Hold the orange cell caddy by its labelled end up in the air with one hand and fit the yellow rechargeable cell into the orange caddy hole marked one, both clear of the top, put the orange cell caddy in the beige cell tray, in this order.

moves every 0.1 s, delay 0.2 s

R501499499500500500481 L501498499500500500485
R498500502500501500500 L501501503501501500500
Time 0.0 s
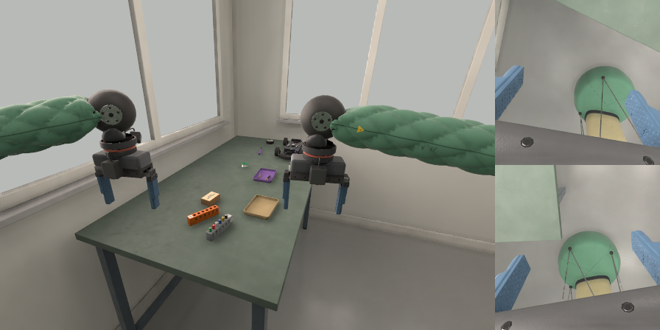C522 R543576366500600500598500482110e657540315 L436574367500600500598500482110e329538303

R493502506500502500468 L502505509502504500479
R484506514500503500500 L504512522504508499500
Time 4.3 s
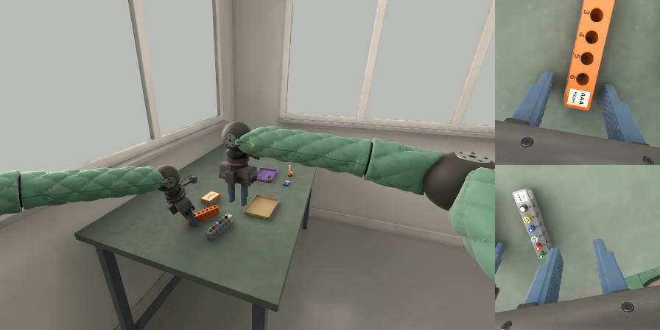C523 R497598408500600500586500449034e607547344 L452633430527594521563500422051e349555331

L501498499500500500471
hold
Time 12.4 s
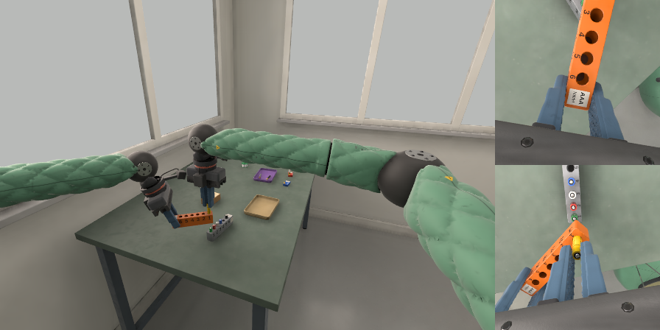C523 R474600406500600500592500462009e588549349 L449613400533594508522500403023e335551314

R501504499
R501504499
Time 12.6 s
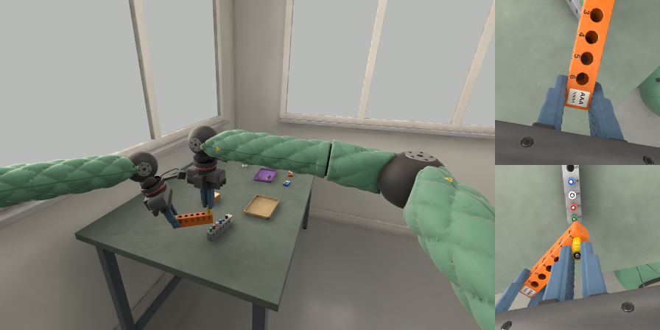C523 R474601406500600500592500462009e588549349 L449613400533594508522500403023e335551314

R500503499
R500503499
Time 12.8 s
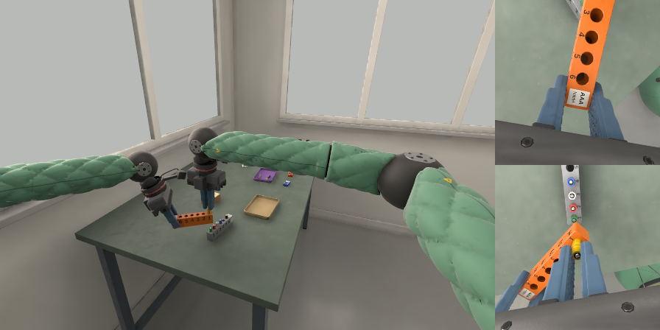C523 R474603406500600500592500462009e588550349 L449613400533594508522500403023e335551314

R501503499
R501503499
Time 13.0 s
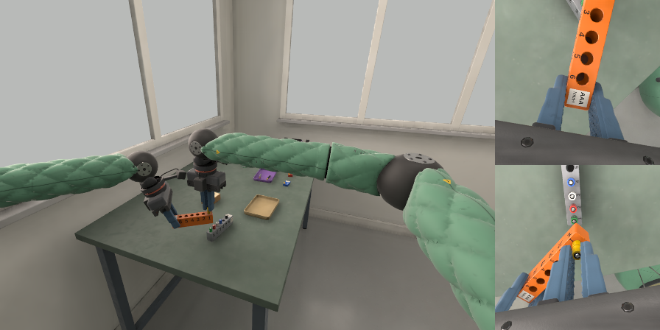C523 R474604406500600500592500462009e588550349 L449613400533594508522500403023e335551314

R501503498 L501498499
R501504498
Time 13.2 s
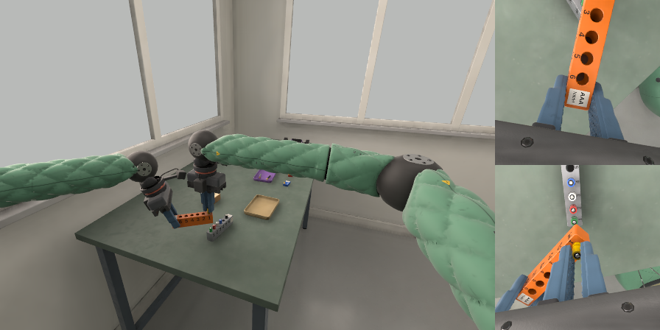C523 R474604406500600500592500462009e588551349 L449613400533594508522500403023e335551314

hold
hold
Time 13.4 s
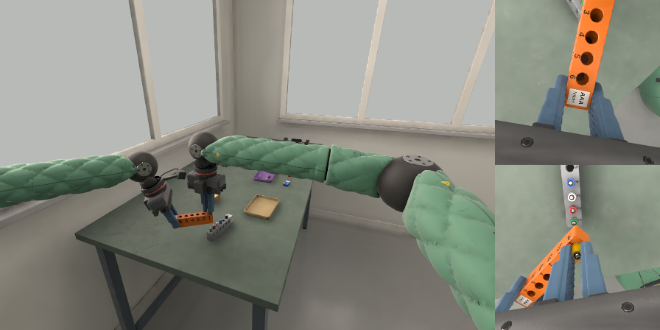C523 R474606406500600500592500462009e588551350 L449613400533594508522500402023e335551314

hold
R500499499500500500519
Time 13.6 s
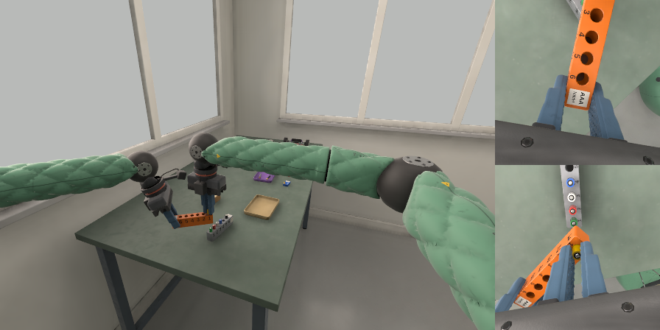C523 R474606406500600500592500462009e588552349 L449613400533594508522500402023e335551314

hold
hold
R501498499
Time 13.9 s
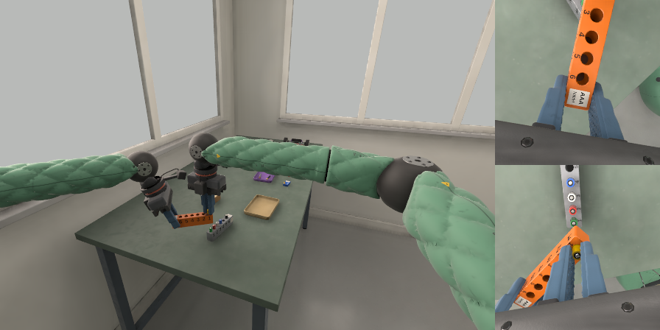C523 R474606406500600500592500462026e588552350 L449613401533594508522500403023e335551314

R501494499
R501488499
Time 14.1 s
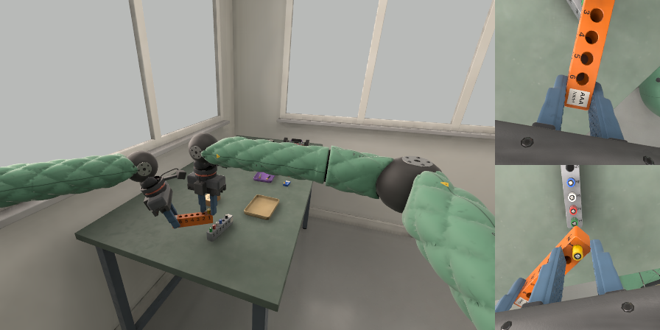C523 R474606406500600500592500462028e588552350 L449613401533594508522500403023e335551314

R502479497
R504468494
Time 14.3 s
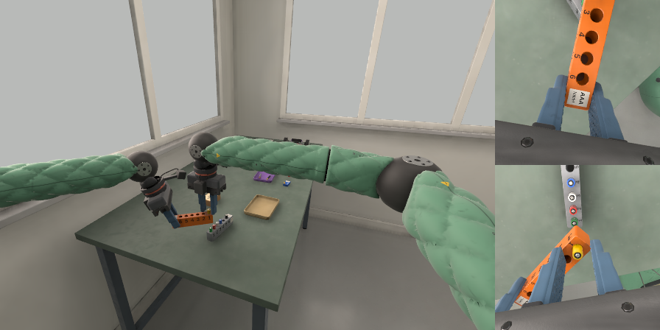C523 R474604406500600500592500462028e588551349 L449613400533594508522500403023e335551314

R510466485
R519475473
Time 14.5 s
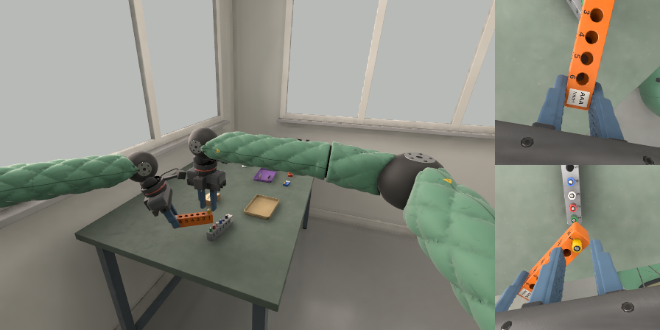C523 R474600405500600500592500462028e588550349 L449613400533594508522500403023e335551314

R527483461 L504498501500499500500
R532486455 L510498505500497500500
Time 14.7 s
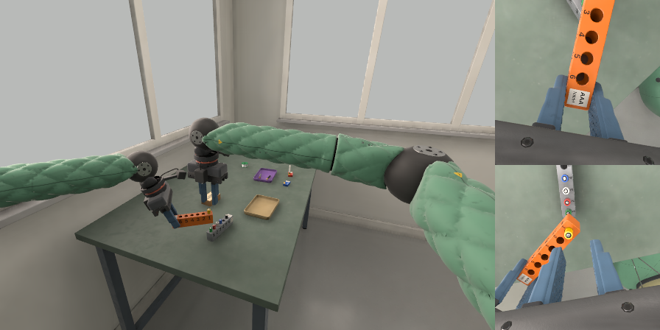C523 R477594402500600500592500462028e590546349 L449613400533594508522500403023e335551314

R534488451 L520498512500493500500
R535489449e538495487 L531499519500488500500
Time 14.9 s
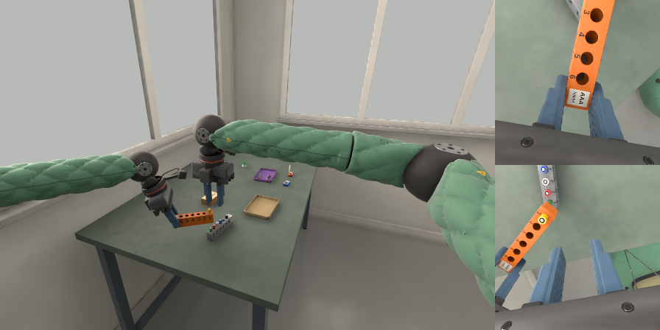C523 R484590391500600501592501462028e603543346 L451613402533594509524500403023e336551315

R534489450 L542499526500484500500
R532489454 L549499531500481500500e540490545
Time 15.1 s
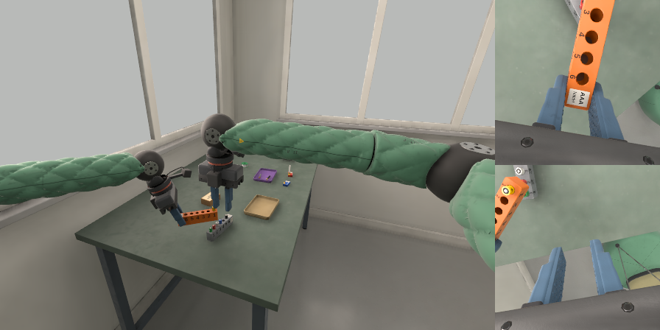C522 R491588381500600501592501462028e612542343 L456613406533594511532500405023e340550321

R524492465 L551499533501480500500e547489547
R516494475 L552499534501479500500e550491546
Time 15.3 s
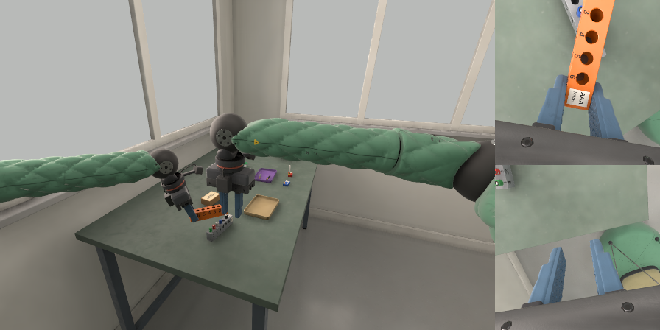C522 R497586372500600501592501462028e619540339 L466613412531594515544500410023e348548330

R509497485 L552499534501479500500e554493545
R504497493 L551498534501480499500e554494541
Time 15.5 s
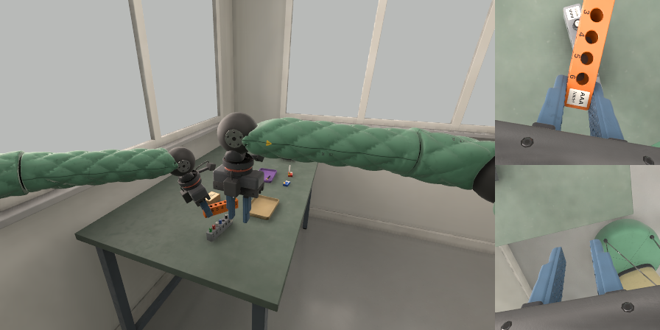C522 R500585367500600501592501462028e622540338 L474613418528594518554500416023e352546334

L552498534501480499500e558496540
L551499533500480500500e560498537
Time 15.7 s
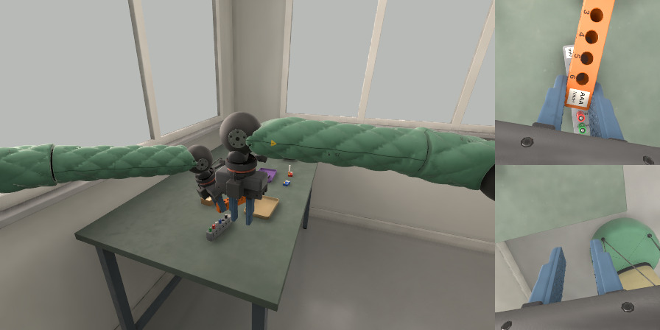C523 R502584365500600500592500462028e624539336 L487613427525594523569500427023e368543347

L551500532501480500500e563499535
L547502530501481500500e561501530
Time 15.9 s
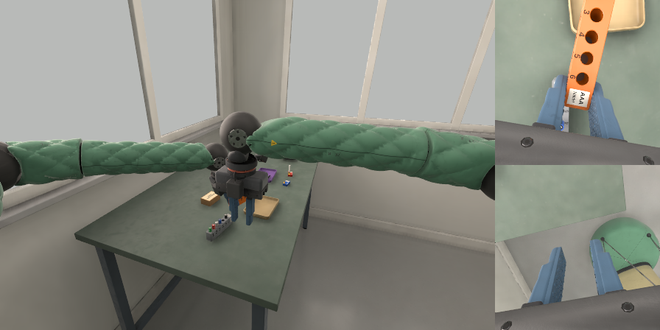C523 R502584365500600500592500462028e624539336 L498614434521594526579499438023e380542354

L539508524501484500500
L527520516501489500500
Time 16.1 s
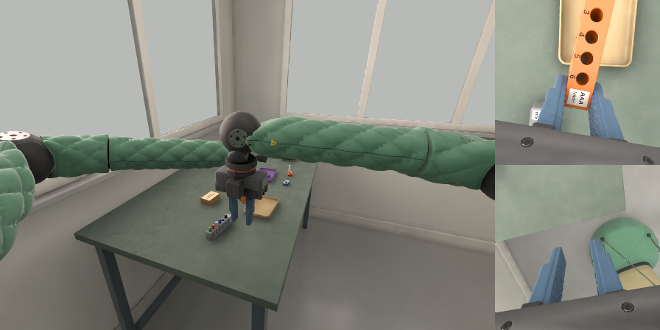C523 R501584365500600500592500462028e623539336 L507614441517594529586500450023e391540360

L513525508501494500500
L504522502
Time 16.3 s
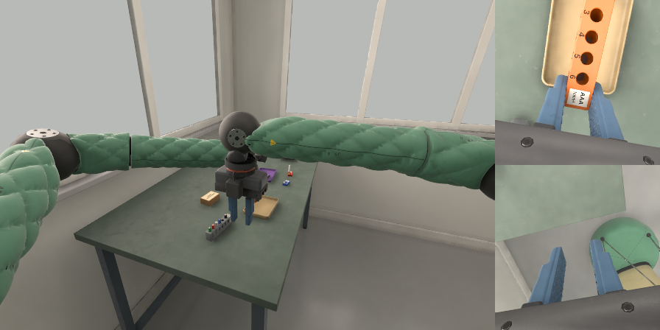C523 R501584365500600500592500462028e623539336 L514618445515594531591500457023e399542363

L501513500
hold
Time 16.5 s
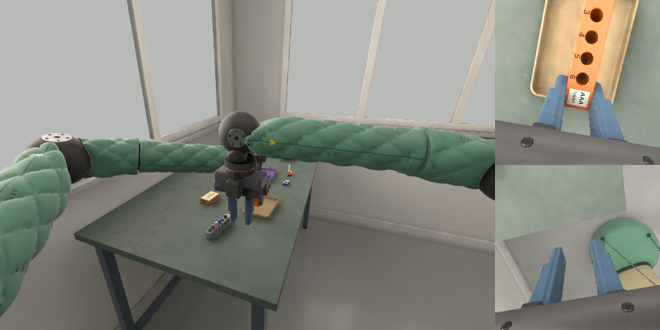C523 R501584364500600500592500462028e623539336 L515623445514594531591500459023e400544364

hold
hold
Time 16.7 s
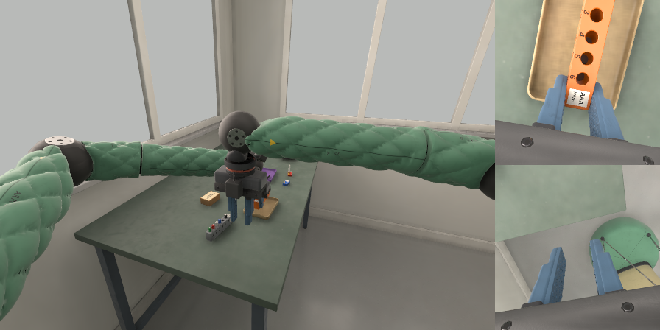C523 R501584364500600500592500462028e623539336 L515625446514594531591500459023e401545364

R501499499
L500498499
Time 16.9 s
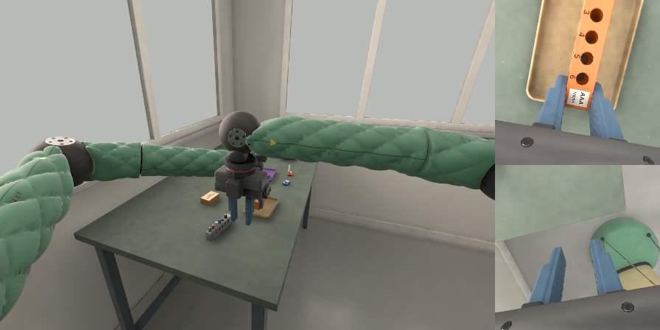C523 R501584364500600500592500462028e623539336 L515625446514594531591500459023e401546364

hold
R500499499 L499498498
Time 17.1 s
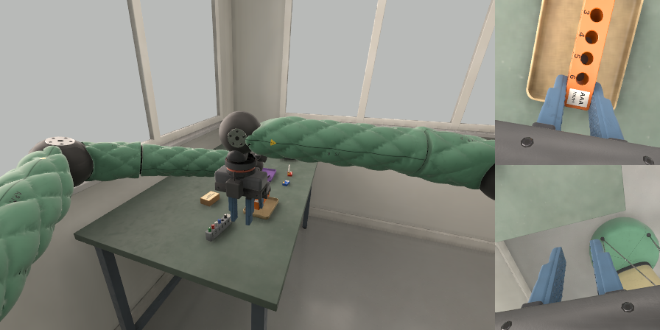C523 R501584365500600500592500462028e623539336 L515625446514594531591500459023e401546364

L498498498
hold
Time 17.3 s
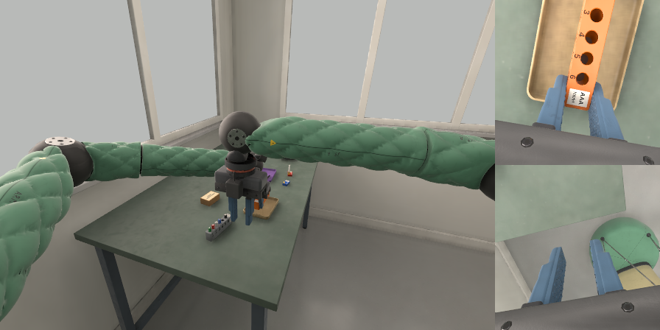C523 R501584365500600500592500462028e623539336 L515625446514594531591500459023e401546364

hold
hold
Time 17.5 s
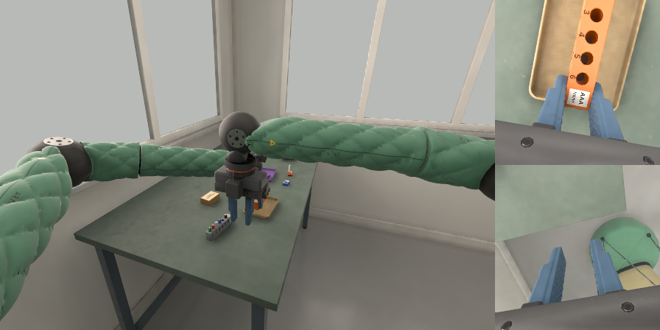C523 R501584365500600500592500462028e623539336 L514625445514594531591500459023e400546364

L501501498e507504503
L501504498e509505504
R500499498 L502508498
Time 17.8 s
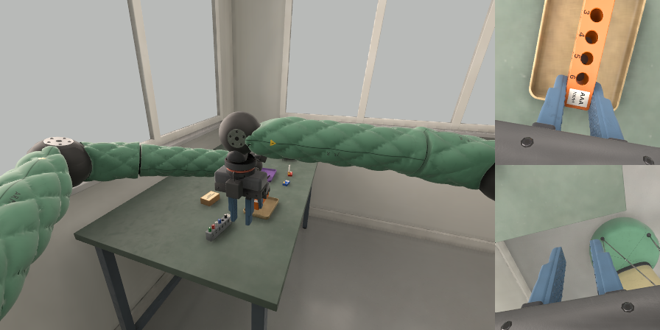C523 R501585365500600500592500462028e623539336 L514626445514594531591500459023e400546364

L502512498
L501511498
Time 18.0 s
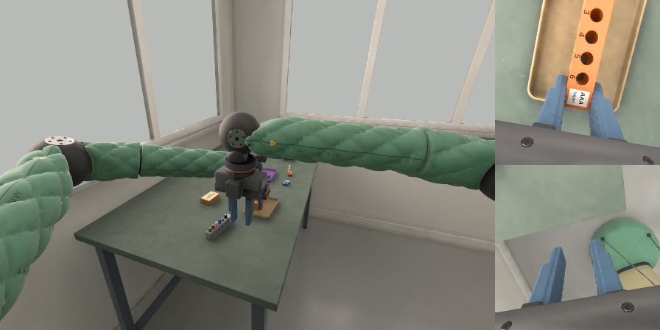C523 R501585365500600500592500462028e623539337 L515627445514594531591500459023e401546365

L501507499
L501503499
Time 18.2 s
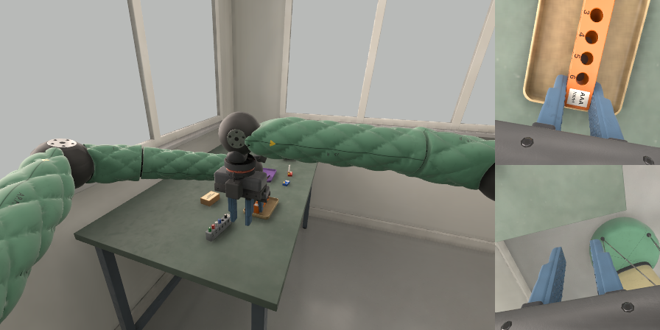C523 R501585365500600500592500462028e623539337 L515630445514594531591500459023e401547365

L501501499500500500523
hold
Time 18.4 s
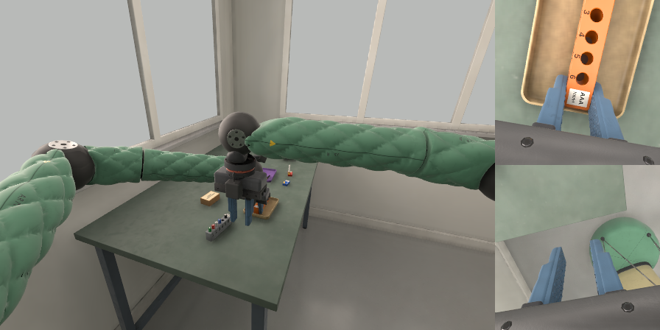C523 R501585364500600500592500462028e623539336 L515632445514594531591500459023e401548365

hold
hold
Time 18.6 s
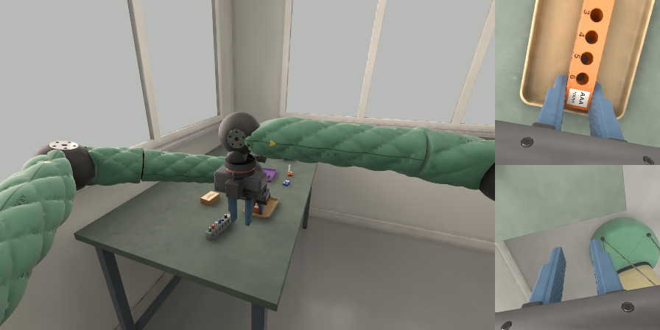C523 R501585364500600500592500462028e623539337 L515632445514594531591500459027e401548365

hold
hold
